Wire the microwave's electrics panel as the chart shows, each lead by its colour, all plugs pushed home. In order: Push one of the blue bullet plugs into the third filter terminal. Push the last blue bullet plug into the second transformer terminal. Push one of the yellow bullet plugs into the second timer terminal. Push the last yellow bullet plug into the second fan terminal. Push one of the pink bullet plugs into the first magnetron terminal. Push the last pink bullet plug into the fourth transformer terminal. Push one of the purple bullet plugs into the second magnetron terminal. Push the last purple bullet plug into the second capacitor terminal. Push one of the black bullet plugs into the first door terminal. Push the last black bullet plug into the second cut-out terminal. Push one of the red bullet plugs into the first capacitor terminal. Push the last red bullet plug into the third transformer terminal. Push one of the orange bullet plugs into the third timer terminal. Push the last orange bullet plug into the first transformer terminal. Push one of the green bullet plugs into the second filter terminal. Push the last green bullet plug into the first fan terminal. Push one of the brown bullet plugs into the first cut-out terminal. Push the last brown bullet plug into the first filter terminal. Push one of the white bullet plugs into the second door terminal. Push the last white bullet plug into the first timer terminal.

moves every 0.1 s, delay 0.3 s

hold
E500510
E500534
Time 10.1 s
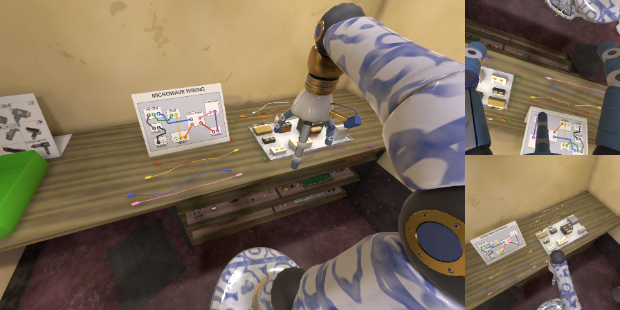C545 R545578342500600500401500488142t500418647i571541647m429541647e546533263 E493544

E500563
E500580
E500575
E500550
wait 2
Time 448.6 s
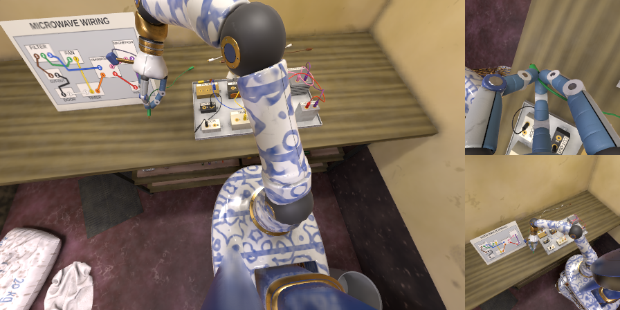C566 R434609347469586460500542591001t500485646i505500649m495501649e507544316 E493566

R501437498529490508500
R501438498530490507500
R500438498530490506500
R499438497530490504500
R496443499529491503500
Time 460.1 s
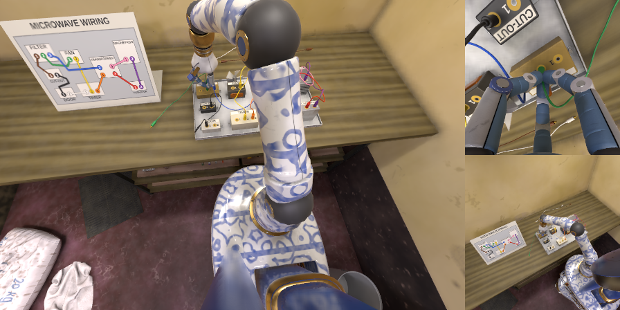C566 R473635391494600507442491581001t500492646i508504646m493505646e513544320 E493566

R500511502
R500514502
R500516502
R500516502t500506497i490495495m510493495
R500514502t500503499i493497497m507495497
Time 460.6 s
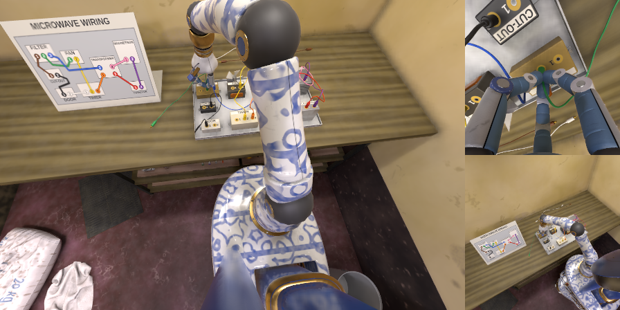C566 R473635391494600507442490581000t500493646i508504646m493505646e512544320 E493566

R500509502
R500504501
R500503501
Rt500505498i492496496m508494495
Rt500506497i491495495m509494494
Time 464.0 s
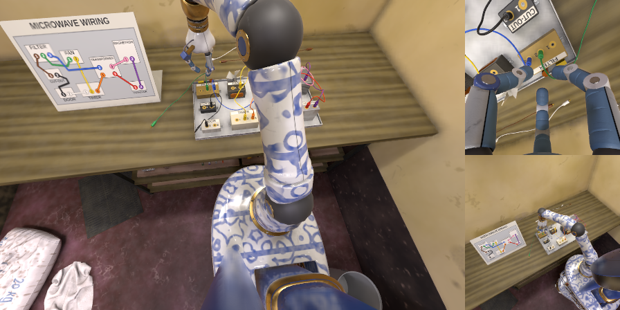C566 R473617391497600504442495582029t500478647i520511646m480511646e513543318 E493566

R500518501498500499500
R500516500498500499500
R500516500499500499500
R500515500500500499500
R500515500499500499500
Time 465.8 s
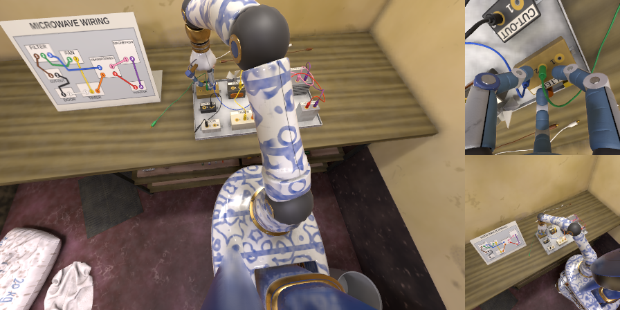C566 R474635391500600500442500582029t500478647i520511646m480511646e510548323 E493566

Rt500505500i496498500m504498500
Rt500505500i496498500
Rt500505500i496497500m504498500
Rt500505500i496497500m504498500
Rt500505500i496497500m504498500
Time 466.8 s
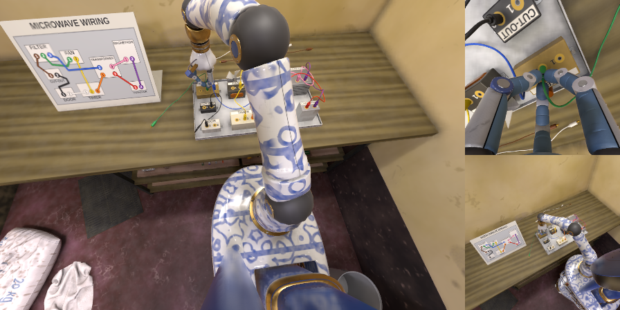C566 R474635391500600500442500582006t500490647i510505647m490506646e510548323 E493566

Rt500503499i494497498m504497498
Rt500507497i489494495m509495494
Rt500509496i487493493m511494492
Rt500509496
Ri488493493
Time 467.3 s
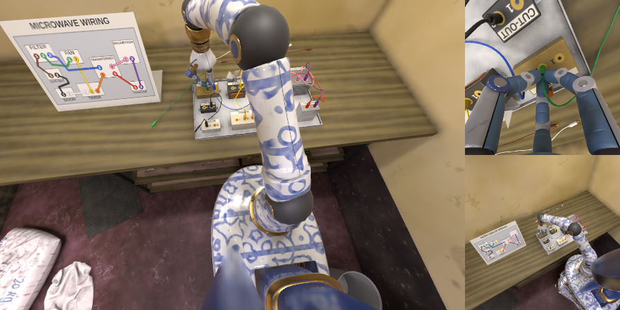C566 R474635391500600500442500582003t500489646i510505647m494504647e510548323 E493566

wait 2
R500500500
R500502500
R500504500
R500506499t500509495i487493492m511493493
R500508499t500510495i485492491m512493492
R500511500t500511494i484491490m514492491
R500513500t500512493i483490489m514491490
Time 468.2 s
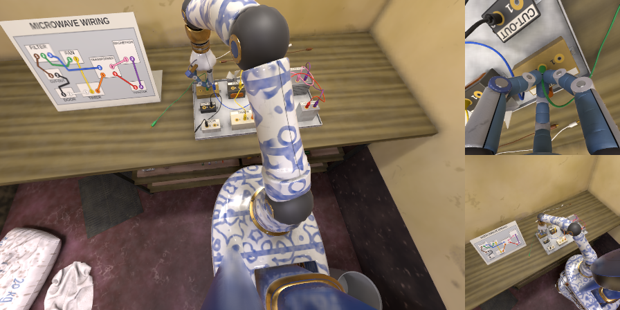C566 R473635391500600500442500582001t500491646i508505646m495503646e510548323 E493566

R500514500t500512494
R500515500m514492491
R500513500
R500509500t500509496i487493493m510494494
R500504500t500507497i489494495m508495496
R500503499t500508496i488493494m509495495
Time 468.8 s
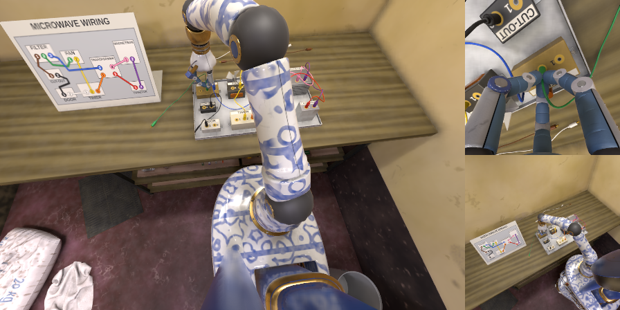C566 R473636392499600501442499582000t500491645i508504646m495503645e510548324 E493566

Rt500509496i487492493m511494494
Rt500510495i486492491m512493492
Rt500511494i485491490m513492491
hold
Rt500505497i491495494m507496495
Rt500495499i503501498m495503499
Rt500488501i511506501m486508502
R500503500t500487501i512507501m485509502
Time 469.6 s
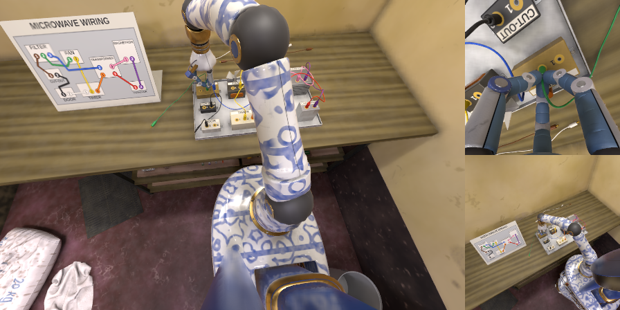C566 R473635391500600500442500582000t500491646i508505646m495503645e510548323 E493566

Rt500490501i512507502m488507502
Rt500496501i505503501m495503501
Rt500499500
Rt500501500i499499500
hold
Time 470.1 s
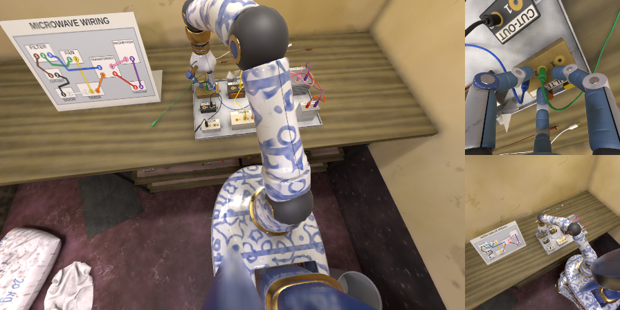C566 R473636391500600500442500582030t500477646i520512646m480511647e510548324 E493566

R500499500
hold
R500498500
R500492500
R500485500
R501480500
R500479500
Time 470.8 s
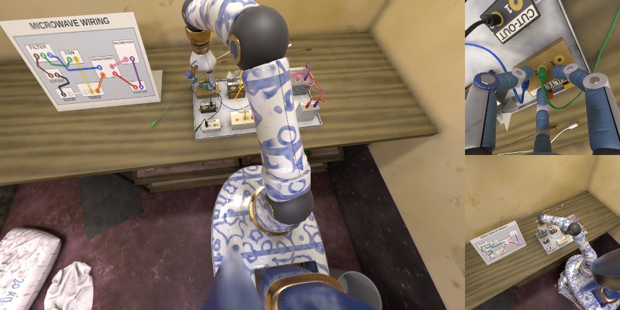C566 R473635391500600500442500582030t500477646i520511647m480512647e510548323 E493566

R500478500
R500477500
R500477500
R500478500
R500486500
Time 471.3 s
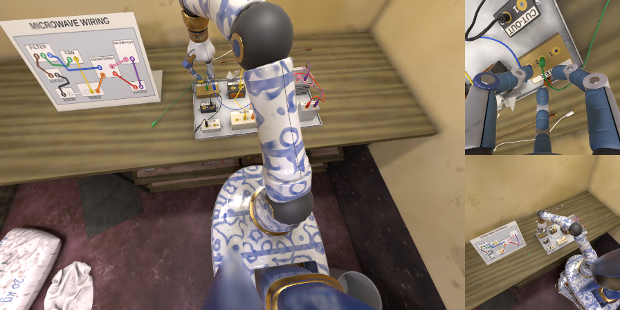C566 R473625391500600500442500582030t500477646i520511647m480512647e511546321 E493566

hold
R500499500
hold
hold
hold
R495501495500505500500
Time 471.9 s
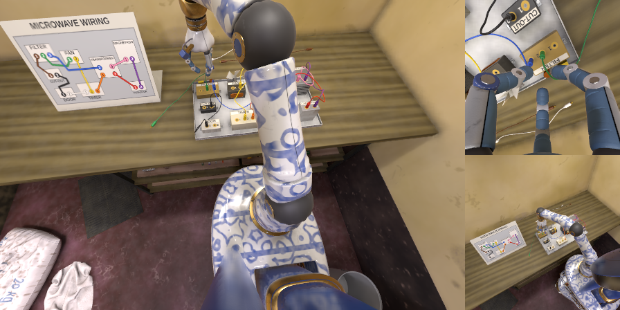C566 R473617391500600500442500582030t500477646i520511647m480512647e511545320 E493566

R488502490500512499500
R479502483501520499500
R473504478501526499500
R468505473501530499500
R466507471501532499500
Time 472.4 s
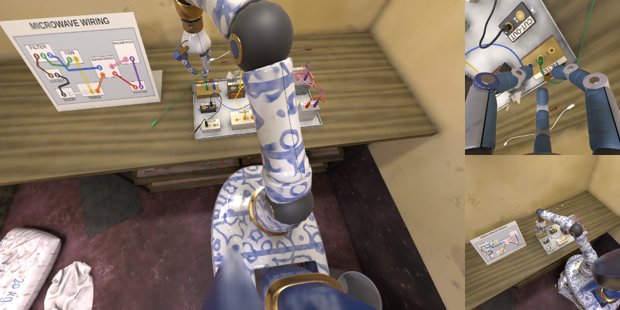C566 R470618388501600500452500588030t500477646i520511647m480512647e510545319 E493566

R465510471501533500500
R465513471501534500500
R465516471501534500500
R464517470501534500500
R465518471501533500500
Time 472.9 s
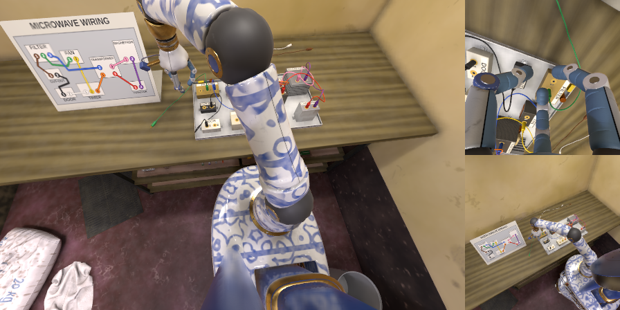C566 R453622374502600502507498600030t500477646i520511647m480512647e502543311 E493566

R465518471501533500500
R467518473501531500500
R470517475501529500500
R480518483501520500500
R489517491501511500500
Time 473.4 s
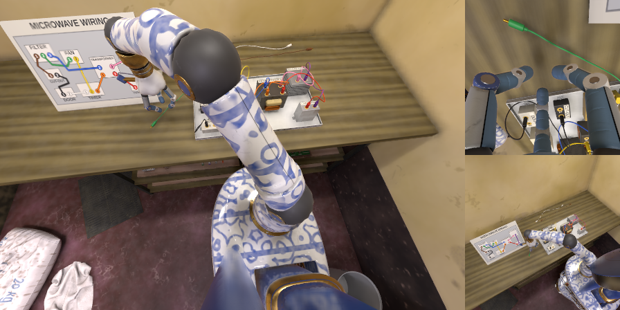C566 R434631359503600502562496578030t500477646i520511647m480512647e491546305 E493566

R496510497
hold
hold
hold
Rt500485500i497498500m504498500
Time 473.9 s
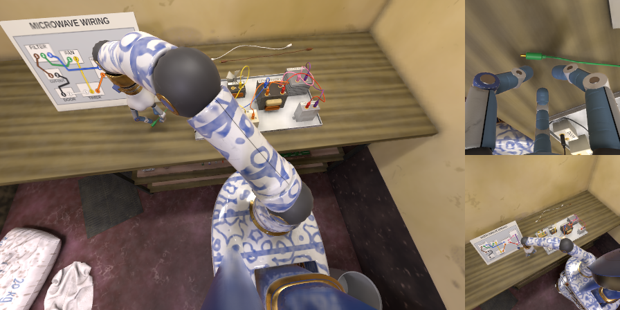C566 R427639353504600503580495560030t500477646i520511647m480512647e483550302 E493566

hold
Rt500487500
hold
hold
hold
hold
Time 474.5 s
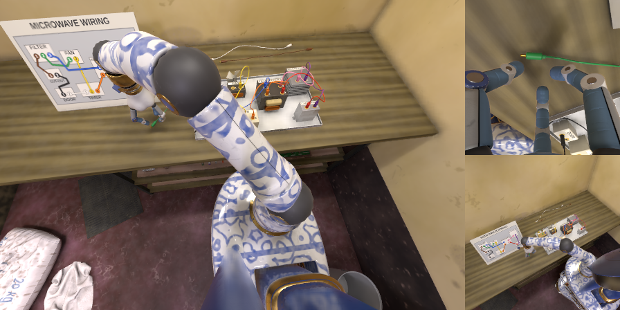C566 R427639353504600503580496560035t500463647i517510647m483510647e483550302 E493566

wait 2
R499502501500495500500
R498504503500489500500
R496506504500483500500
R495506505500480501500
R495505505500480501500
R496505504500482500500
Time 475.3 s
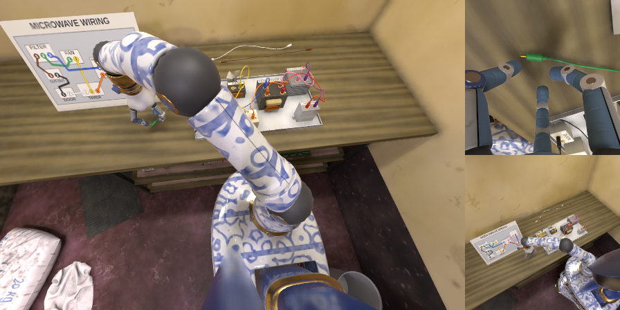C566 R426639353504600503575495566036t500461647i517509647m483510647e483550303 E493566

R497505504500485500500
R498506503500488500500
R499510502500492500500
R499514501
R500510500
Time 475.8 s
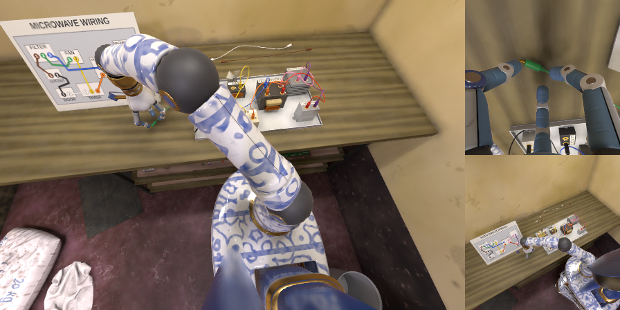C566 R424643355503600504549496587036t500461647i517509647m483510647e482553306 E493566

R500504500
hold
R500502501
R501502501501500500500t500499501
Ri493496500m507495500
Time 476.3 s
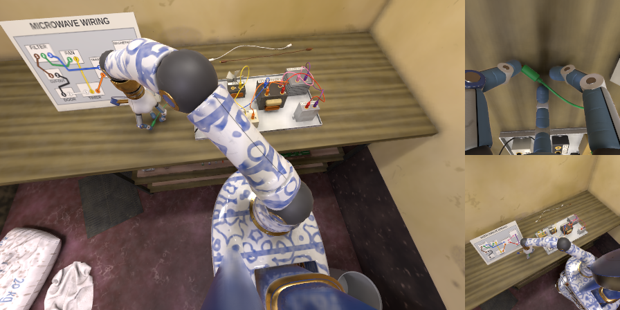C566 R423647356502600503543496590036t500461646i517509647m483510647e481554307 E493566

Rm507496500
Ri493496500m507495499
Rt500500501i494497500m505497499
hold
Rm502499500
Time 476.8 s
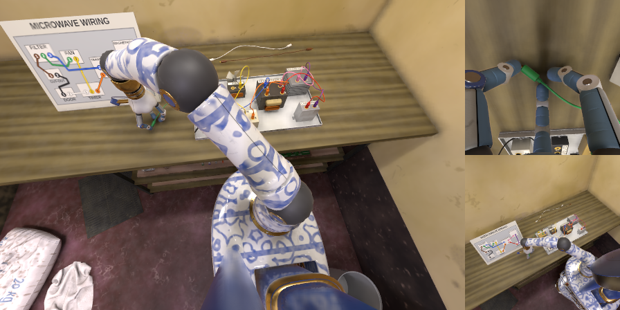C566 R423646356502600504542496591029t500461647i513507647m488507647e482554307 E493566

Rt500501500
hold
Rt500501499
Rt500500499
hold
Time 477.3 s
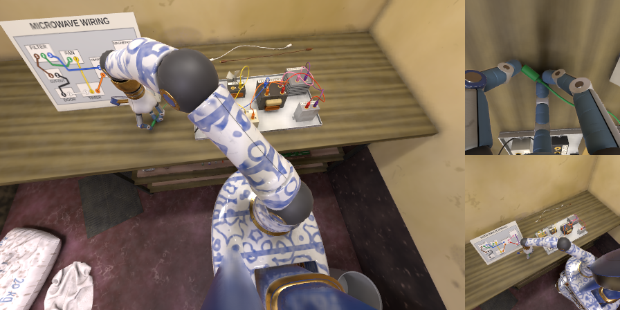C566 R423646356502600503542496591022t500461647i507504647m492504647e482554307 E493566

hold
Rt500500501i499500499
R500502501500501500500t500501501i499500498
R500501501496501502500t500501502
R501501502491500504500t500502502i499500500
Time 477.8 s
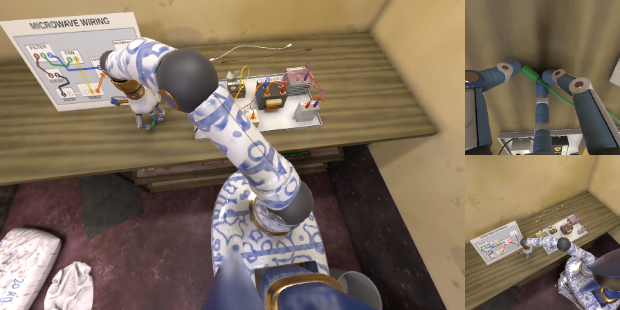C566 R423647356502600504542496590021t500461646i507504647m492504647e482554307 E493566

R502501504484500507500i500500501
R502500504479500510500t500501500
R502500504475501512500t500499499m501500500
R502500504473501513500t500498499m502500500
R502501504473500513500i499500500
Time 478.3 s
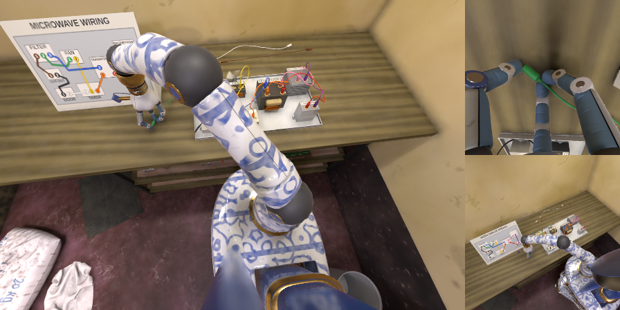C566 R423647356496600491542510590020t500462648i507504647m493504647e484556313 E493566

R502501504474500513500
R502501503477500512500
R502500503482500509500m500500499
R501499501490501505500
Ri500500499m499500500
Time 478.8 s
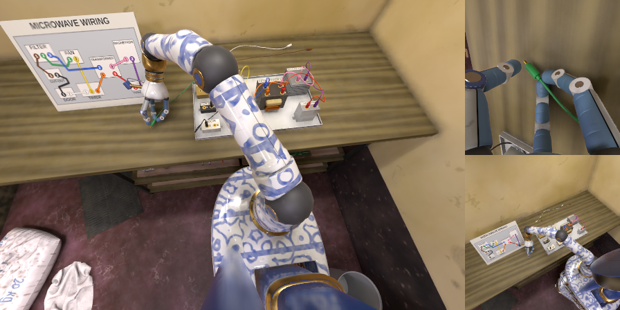C566 R424647357476583449535556575021t500461647i507504647m494504647e491570332 E493566

R500500499499500500500
hold
hold
hold
hold
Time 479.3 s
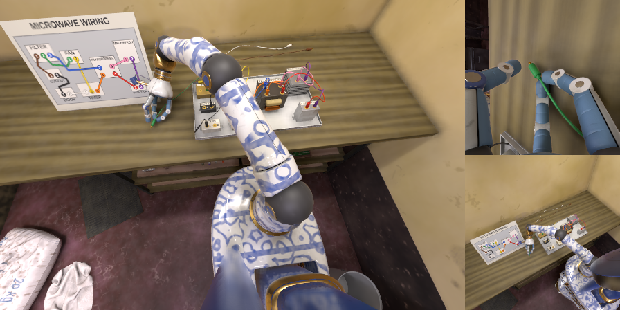C566 R424646357470571436530571564021t500461647i507504646m493504647e493579338 E493566

hold
Rt500505500i497498501m504498500
Ri496498501m505498500
Rt500506500i495498500m505497500
Rt500506500i493497499m506497499
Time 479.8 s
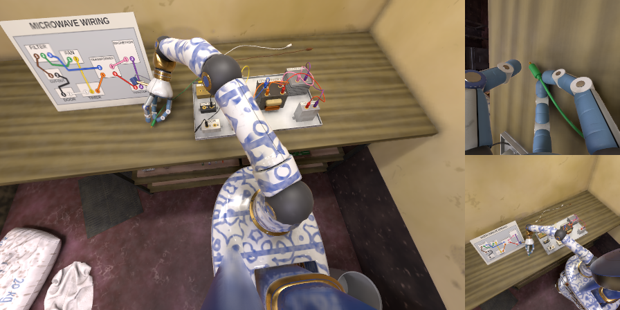C566 R424646357470571436530571564022t500461647i507504646m492504647e493579338 E493566

Rt500506500
Rt500506500
Rt500506500i495498498m505499498
Rt500506500
Rt500506500
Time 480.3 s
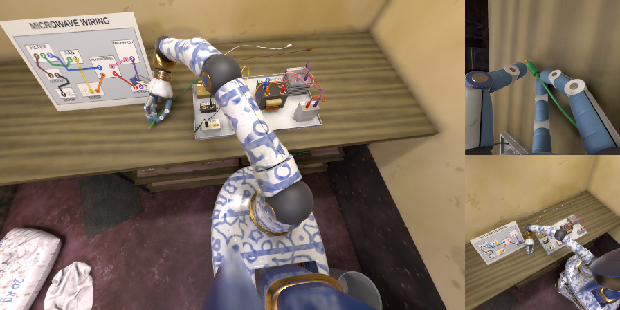C566 R424646357470571436530571564012t500470647i506502649m494502649e493579338 E493566

Rt500506500
Rt500506500
Rt500506500
Rt500506500
Rt500504498i490496495m511496495
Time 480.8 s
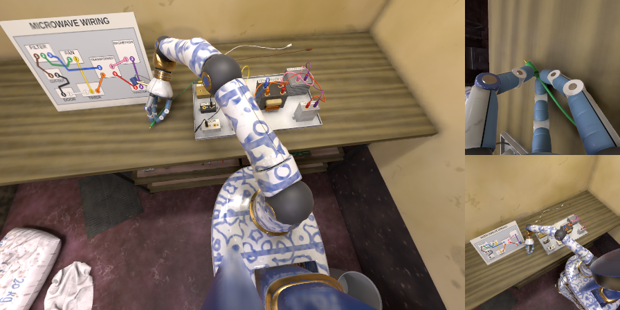C566 R424646357470571436530571564006t500479647i505501649m494501649e493579338 E493566

Rt500506497i487494493m514494493
hold
hold
hold
R501489500502499502500
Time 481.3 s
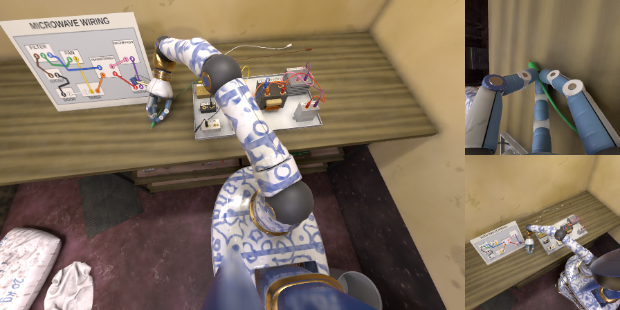C566 R424646357470571436530571564001t500485646i505500649m495501649e493579338 E493566

R502476500505497503500
R507462502510494505500
R515454505514491507500
R530455511518487510500
R543461516521485510500
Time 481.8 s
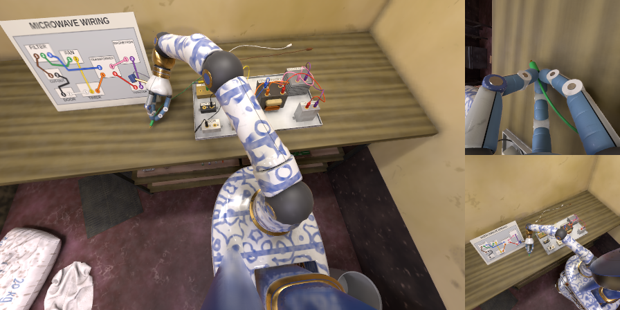C566 R424642357469572438528569567001t500485646i506500649m495500649e494575336 E493566

R551467519522484509500
R552470520522483508500
R554472521523482507500
R555475521523481506500
R556480521524481505500
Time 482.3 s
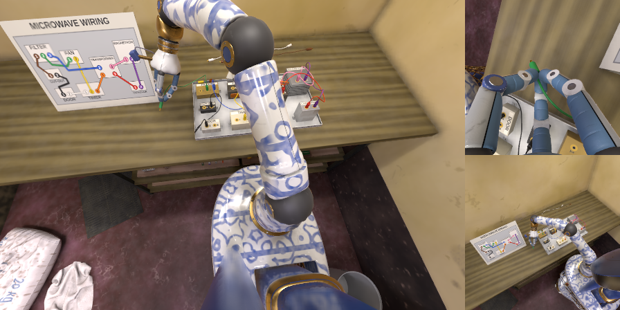C566 R441621364468585457500545589001t500485646i506500649m495500649e508552327 E493566

R557484522524480504500
R558488522524479502500
R558491522525479501500
R557496522525479499500
R554503520525478498500
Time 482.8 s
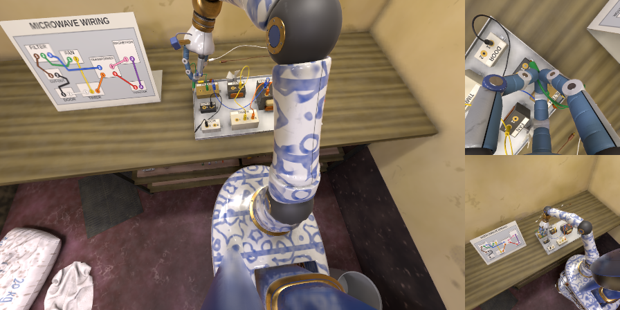C566 R470609376468594485465503594001t500485646i506500649m495500649e524537313 E493566

R538521515521479497500
R521536508516481496500
R508538503511486497500
R502528500506491498500
R500514499503496499500
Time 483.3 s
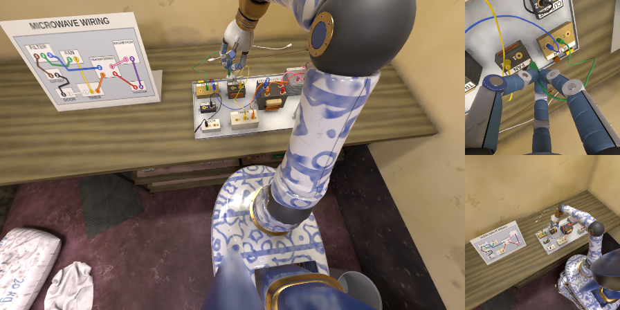C566 R497611388469594514433468567001t500485646i506500649m495500649e534531302 E493566

hold
hold
hold
R500503499500500501500
R500506497500500502500
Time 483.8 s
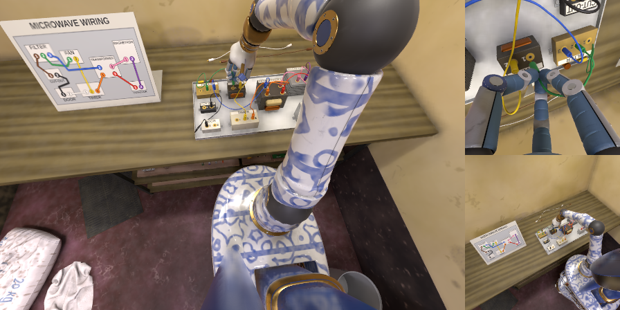C566 R500623388469593520423463552001t500485646i506500649m495500649e536532304 E493566

R500507498
R500505501
R500503502
R500502502
R500502502
